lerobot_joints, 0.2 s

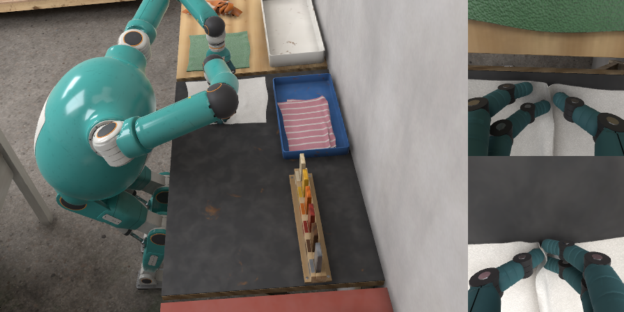R joints 140 32 -95 109 106 -70 -77, 376 69 16, 1 0 -100, -100 3 -1, 0, tips 0 -11 142, 12 3 144, -12 3 144. L joints 113 102 -81 136 -82 79 59, 379 289 16, 0 -1 -100, 100 -2 0, 12, tips 0 17 143, 12 -23 145, -12 -2 145. Torso joints 329. Base. Camera 468 -1194 1201, -3 67 -74, 100 -4 -8
{"right_j1.pos": 140.5, "right_j2.pos": 32.3, "right_j3.pos": -94.9, "right_j4.pos": 108.8, "right_j5.pos": 105.9, "right_j6.pos": -69.7, "right_j7.pos": -76.9, "right_grip.pos": 0, "right_thumb_x.pos": 0.0, "right_thumb_y.pos": -10.6, "right_thumb_z.pos": 142.2, "right_index_x.pos": 11.5, "right_index_y.pos": 3.3, "right_index_z.pos": 143.8, "right_middle_x.pos": -11.5, "right_middle_y.pos": 2.8, "right_middle_z.pos": 144.2, "left_j1.pos": 113.1, "left_j2.pos": 101.6, "left_j3.pos": -81.4, "left_j4.pos": 136.3, "left_j5.pos": -81.6, "left_j6.pos": 78.6, "left_j7.pos": 59.0, "left_grip.pos": 10, "left_thumb_x.pos": 0.0, "left_thumb_y.pos": 16.8, "left_thumb_z.pos": 143.4, "left_index_x.pos": 11.5, "left_index_y.pos": -23.4, "left_index_z.pos": 144.8, "left_middle_x.pos": -11.5, "left_middle_y.pos": -1.6, "left_middle_z.pos": 144.7, "t1.pos": 328.8, "forward.pos": 0.0, "left.pos": 0.0, "turn_left.pos": 0.0}

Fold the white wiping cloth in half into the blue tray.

{"right_j1.pos": 140.4, "right_j2.pos": 32.3, "right_j3.pos": -95.0, "right_j4.pos": 108.7, "right_j5.pos": 105.9, "right_j6.pos": -69.7, "right_j7.pos": -76.9, "right_grip.pos": 0, "right_thumb_x.pos": 0.0, "right_thumb_y.pos": -1.7, "right_thumb_z.pos": 139.3, "right_index_x.pos": 11.5, "right_index_y.pos": -3.4, "right_index_z.pos": 141.5, "right_middle_x.pos": -11.5, "right_middle_y.pos": -4.8, "right_middle_z.pos": 140.9, "left_j1.pos": 113.0, "left_j2.pos": 101.3, "left_j3.pos": -81.4, "left_j4.pos": 136.0, "left_j5.pos": -81.7, "left_j6.pos": 78.6, "left_j7.pos": 58.9, "left_grip.pos": 11, "left_thumb_x.pos": 0.0, "left_thumb_y.pos": 14.1, "left_thumb_z.pos": 145.5, "left_index_x.pos": 11.5, "left_index_y.pos": -31.7, "left_index_z.pos": 146.9, "left_middle_x.pos": -11.5, "left_middle_y.pos": -0.5, "left_middle_z.pos": 146.6, "t1.pos": 328.7, "forward.pos": -0.1, "left.pos": -0.1, "turn_left.pos": 0.0}
